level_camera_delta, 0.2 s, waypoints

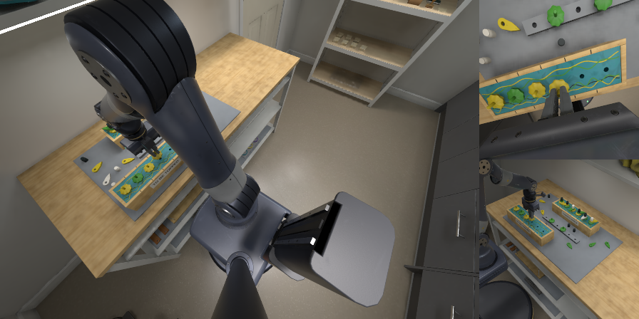R -335 543 322, 0 100 0, 58 0 82, 7. Base. Camera 674, 0 88 47, 100 0 0

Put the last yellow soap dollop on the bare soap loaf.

R500500501500500500499 B500500500
